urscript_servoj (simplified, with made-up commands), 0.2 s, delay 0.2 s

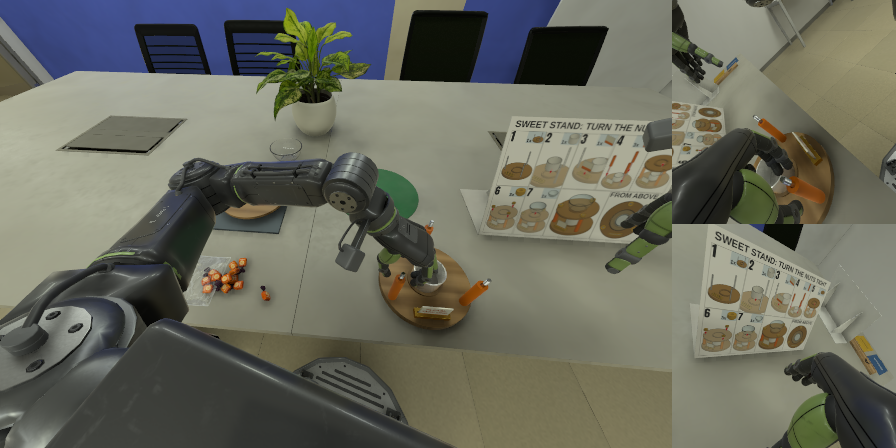R joints 76 63 -46 125 -117 115 -106, 425 -320 229, 0 0 -100, 86 -50 -1, 96, tips 15 -12 123, 21 106 124, 4 106 125, -13 107 122, -28 104 102. L joints 72 32 -70 126 78 -69 8, 323 -23 115, 1 -3 -100, -12 99 -3, 36, tips 15 -21 124, 23 -73 125, 7 -73 125, -10 -41 65, -22 -40 58. Torso joints 295. Base. Head 20 50. Camera 94 25 509, 60 22 -77, 34 -94 0
right: servoj([1.3247, 1.1076, -0.8008, 2.1827, -2.0475, 2.0007, -1.8556])
right: rq_move(0)
right: set_thumb([0.015, -0.012, 0.123])
right: set_index([0.021, 0.106, 0.124])
right: set_middle([0.004, 0.106, 0.125])
right: set_ring([-0.013, 0.107, 0.122])
right: set_little([-0.028, 0.104, 0.102])
left: servoj([1.2595, 0.5539, -1.2238, 2.2048, 1.3641, -1.1965, 0.1349])
left: rq_move(158)
left: set_thumb([0.015, -0.021, 0.124])
left: set_index([0.023, -0.073, 0.125])
left: set_middle([0.007, -0.073, 0.125])
left: set_ring([-0.010, -0.041, 0.065])
left: set_little([-0.022, -0.040, 0.058])
set_torso([0.295])
set_base([0.000, 0.000, 0.0000])
set_head([0.3506, 0.8791])

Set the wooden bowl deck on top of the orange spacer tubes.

left: servoj([1.3697, 0.5246, -1.1391, 2.1837, 1.4981, -1.2715, 0.1676])
left: rq_move(159)
left: set_index([0.023, -0.072, 0.125])
left: set_ring([-0.010, -0.041, 0.066])
left: set_little([-0.021, -0.039, 0.060])
set_base([0.000, 0.000, 0.0002])
